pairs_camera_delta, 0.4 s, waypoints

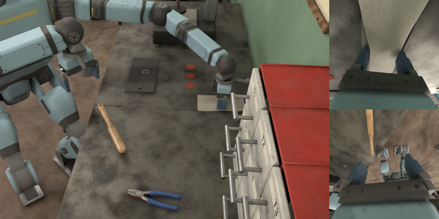R -266 -94 1059, -1 73 69, -76 45 -48, 94. L 237 -35 1395, -1 77 63, -11 63 -77, 66. Camera 951, 1 -73 -69

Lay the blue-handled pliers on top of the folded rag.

L: position x=+3 y=-60 z=-46 rotation rx=+0.5 ry=+7.5 rz=-10.0
